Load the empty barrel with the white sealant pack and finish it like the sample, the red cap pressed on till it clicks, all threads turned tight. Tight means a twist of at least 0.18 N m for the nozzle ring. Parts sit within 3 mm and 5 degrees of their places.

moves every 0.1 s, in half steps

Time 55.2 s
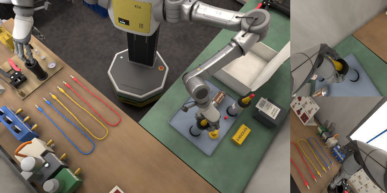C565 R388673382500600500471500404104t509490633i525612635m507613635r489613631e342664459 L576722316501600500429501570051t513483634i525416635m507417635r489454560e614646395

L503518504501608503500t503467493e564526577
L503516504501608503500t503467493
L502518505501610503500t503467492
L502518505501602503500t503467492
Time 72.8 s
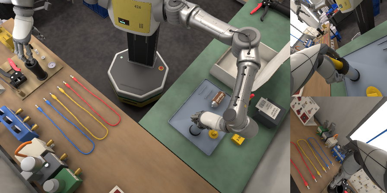C565 R388673382500600500471500404104t509490633i525612635m507613635r489613631e342664459 L575724316498600500583501444050t513483634i526416635m506418634r489454560e607657383

L503518502502528497500t503467492
Lt503467492
L505518503t503467492
Lt503467492
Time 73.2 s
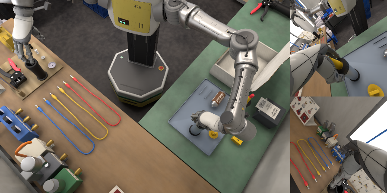C565 R388673382500600500471500404104t509490633i525612635m507613635r489613631e342664459 L575724316499600500579501439050t513483634i526416635m506418634r489454560e605657381

L503512502t501483498i499509499m500508499
L503502502t500499500i500500501m500501500
L503498502t500501500i500499500m500499500
L503496502
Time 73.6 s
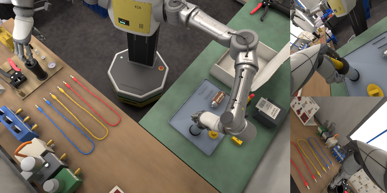C565 R389673381500600500471500404104t509490633i525612635m507613635r489613631e342664459 L575723316500600501579501439054t513484634i526414635m506416634r489454560e605657381

L501480503i500500499
L501454503498504499500t500501500i500499500m500499500
L498424503498506499500t499505500i500496500m500496500r500500501
L498402503500510500500i500495501m501493501r500502505e478466495
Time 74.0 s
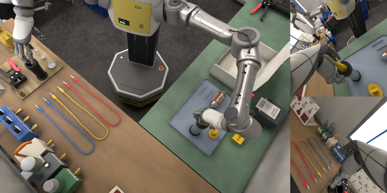C565 R389673381500600500471500404104t509490633i525612635m507613635r489613631e342664459 L575712316500600500577500436060t512487634i526411635m506413634r489454561e605654382

L503408504500512500500i500497500m501496501r500501506
L510430506501512498500t500501500i500501500r500501506
L529472514501512498500t500499500i500501500r500501506
L550518521501514498500
